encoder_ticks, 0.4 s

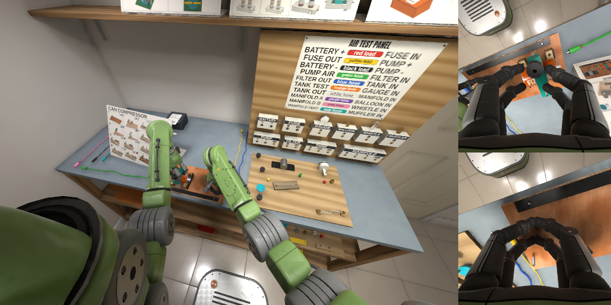R joints -42 22 38 39 138 123 106, 476 160 32, 0 1 -100, 29 96 1, 0, tips 18 -4 145, 18 5 145, -18 5 145, -18 -4 145. L joints 22 -17 88 41 58 -146 -76, 469 352 125, 0 0 -100, 39 92 0, 33, tips 18 24 147, 18 -25 147, -18 -23 146, -18 23 146. Torso joints 754. Base. Camera 106 18 740, 66 15 -74, 23 -97 0
1573,2296,2479,2496,3618,3444,3254,0,18,-4,145,18,5,145,-18,5,145,-18,-4,145,2295,1858,3045,2509,2712,392,1180,33,18,24,147,18,-25,147,-18,-23,146,-18,23,146,754,0,0,2048

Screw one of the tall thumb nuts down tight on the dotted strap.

1573,2298,2460,2494,3627,3420,3267,0,18,22,130,18,-31,120,-18,-30,121,-18,31,121,2320,1878,3038,2489,2699,410,1753,33,18,24,147,18,-24,147,-18,-23,146,-18,24,147,754,0,0,2048
